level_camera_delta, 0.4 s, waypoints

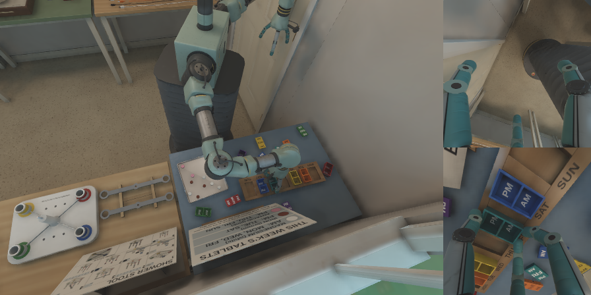R 313 919 337, 1 100 0, -26 0 97, 57, tips 0 -75 150, 13 10 147, -14 10 147. L 323 664 986, 0 100 0, -21 0 -98, 142, tips 0 82 147, 71 -41 147, -71 -41 147. Base. Camera 959, 7 88 47, 100 -7 0

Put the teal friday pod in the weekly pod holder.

R500502501501500500510t500481491i500489496m501490497 L500500500500500500500 B500500500
